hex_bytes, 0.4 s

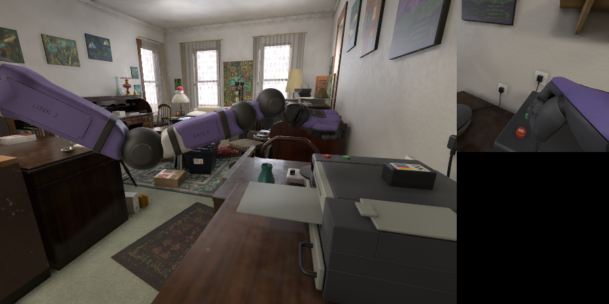R 302 146 641, 46 78 41, 89 -40 -24, 0, tips 22 45 80, 18 50 119, 6 36 87, -9 31 78, -20 32 71. Base. Camera 370, 0 28 96, 100 1 0

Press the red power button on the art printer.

7C37B48D6800800800FFF800800800800800800800800800800800800800800800800800800
